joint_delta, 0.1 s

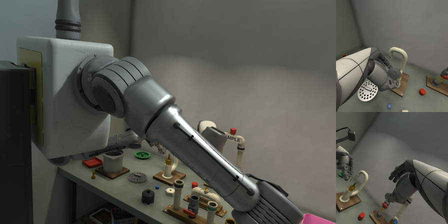R joints 27 54 -56 124 -15 -23 69, 568 -69 294, 47 48 -74, 53 52 67, 44, tips 14 21 134, 25 81 135, 7 81 135, -11 44 72. L joints 8 18 -42 121 -28 -91 114, 552 149 183, 54 -33 -78, -53 -85 0, 21, tips 14 -23 134, 16 -73 135, 7 -47 73, -11 -44 64. Torso joints 860. Base. Camera -203 -706 633, 65 72 -23, 75 -65 9

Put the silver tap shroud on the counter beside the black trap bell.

R500499500499500500500499t500500500i500499500m501500500r500499499 L443501455537443494516485t501482496i502517495m500500497r500499497 B500500500
